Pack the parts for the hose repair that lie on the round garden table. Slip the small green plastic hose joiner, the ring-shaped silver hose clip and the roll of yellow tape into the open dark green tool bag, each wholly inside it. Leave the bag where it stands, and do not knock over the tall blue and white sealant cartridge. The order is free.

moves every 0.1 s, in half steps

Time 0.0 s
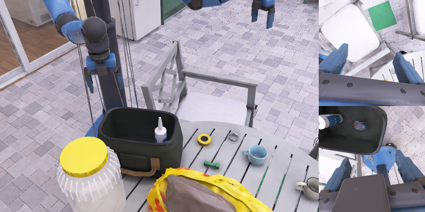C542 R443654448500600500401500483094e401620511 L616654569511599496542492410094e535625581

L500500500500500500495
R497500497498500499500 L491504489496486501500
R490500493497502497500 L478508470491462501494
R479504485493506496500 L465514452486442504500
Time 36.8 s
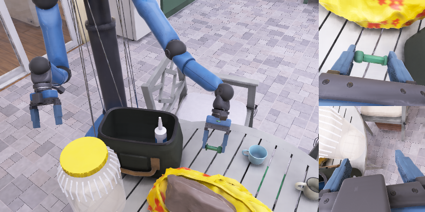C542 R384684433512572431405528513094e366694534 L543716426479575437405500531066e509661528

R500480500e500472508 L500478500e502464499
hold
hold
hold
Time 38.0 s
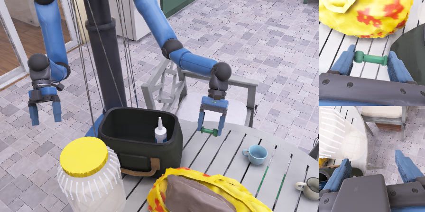C542 R384682434512572431405528513094e366690535 L537694428478575438408504538066e505662530

L429416514502524486500
L423420514503528484500
L416428516501530484500
L409436516501532484500
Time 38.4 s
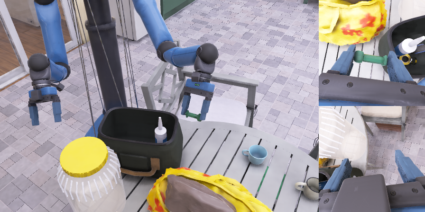C542 R384682434512572432405528513094e366690535 L521675431476579443417514555066e499663527

L405448517501534482500
L407458516501534482500
L408472514501534482500
L410484512501534482500
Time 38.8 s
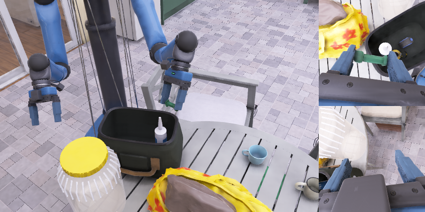C542 R384682434512572431405528513094e366690535 L498664435474583450439526575066e491664524

L415498512502534480500
L421510512502534480500
L430524510502534480500
L439536509504532480500
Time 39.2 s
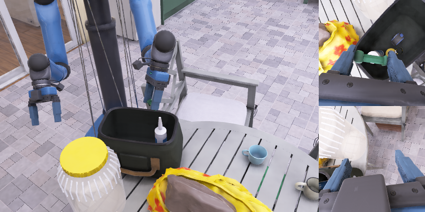C542 R384682433512572431405528513094e366690535 L483666437476587457461532587066e481665522

L448544507506530481500
L458548506506526481500
L471546506503522482500
L482538503502516486500
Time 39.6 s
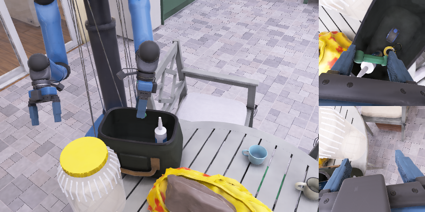C542 R384682433512572431405528513094e366690535 L472676438480592465486532594066e474668524

L493520502502510492500
hold
hold
L499516502502506494500
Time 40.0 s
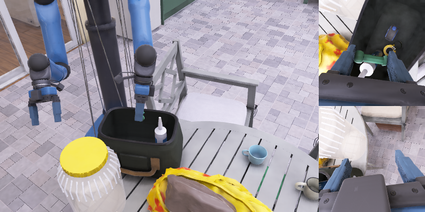C542 R384682433512572431405528513094e366690535 L471680439483593468493531595066e473669524

L499536502504512487500
L501554504506516481500
L501562504504520478500
L499566502507524477500
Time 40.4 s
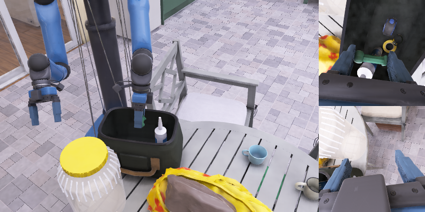C542 R384682433512572432405528513094e366690535 L471691439492596473509528596066e470671526

L501570502509524476500
L502570501509524476500
L502570499509524476500
L505570497509524476500
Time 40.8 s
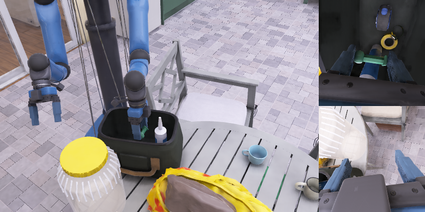C542 R384682434512572431405528513094e366690535 L471704439503598480529518594066e467672527

L505572497511526476500
L507572498513526479500
L507570498513526479500
L507570498513524479500
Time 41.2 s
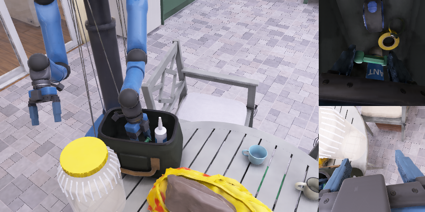C542 R384682434512572431405528513094e366690535 L472721439517598487548503587066e464671525

L507568498514524481500
L505560497513522483500
L504550499510518486500
L504538501507514490500
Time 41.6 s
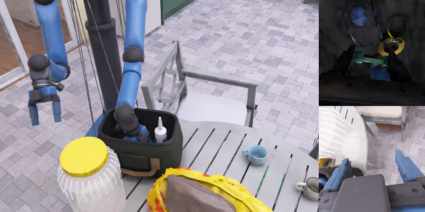C542 R384682433512572431405528513094e366690535 L474735438529595494562486577066e461664520

L504526501506510494515
L502510501
hold
hold
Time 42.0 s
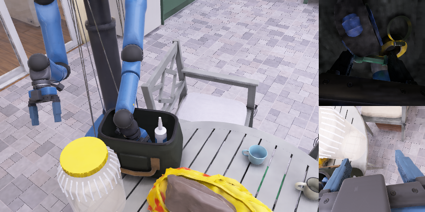C542 R384682433512572431405528513094e366690535 L475740438533594495566481573074e461661517

hold
hold
hold
hold
L496482501496496505500
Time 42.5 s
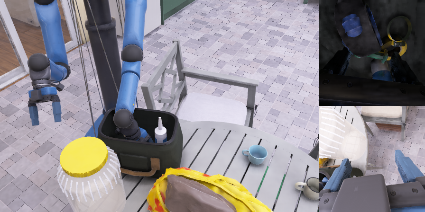C542 R384682433512572432405528513094e366690535 L474740438532595495566481573081e461661517

L491462501492492512500
L488446505490488520500
L488434507491484524500
L486424506490482526500
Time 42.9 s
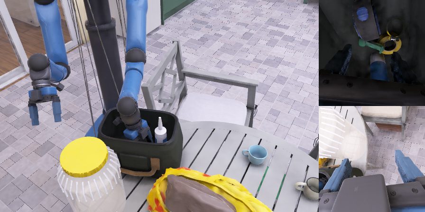C542 R384682434512572431405528513094e366690535 L471727439518598490560497580081e463669524

L482420505489482528500
L482416503489480530500
L482416503490480533500
L483416501492480533500
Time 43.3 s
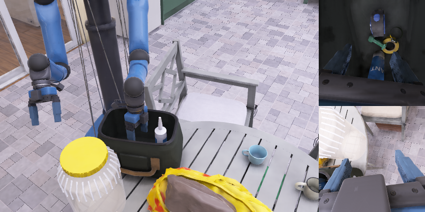C542 R384682433512572431405528513094e366690535 L467709440497598483546516587081e467672527

L485416500493480531500
L484414499495482532500
L482416499496482534500
L482416497496482534500
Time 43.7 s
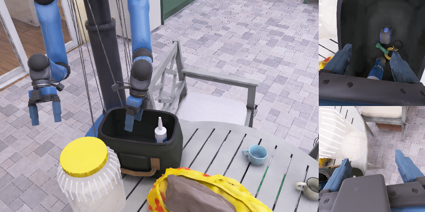C542 R384682434512572431405528513094e366690535 L464690440476594476527530592081e471670525

L483414495496484532504
L481412494498484533500
L483414495500484535508
L483418495500488534500
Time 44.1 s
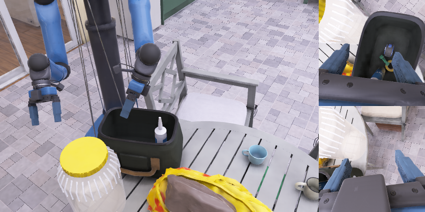C542 R384682434512572431405528513094e366690535 L460671438456585471507535593089e475666522

L486426498501490530500
L488440498501492523500
L490454499501494517500
L494474498501496511500
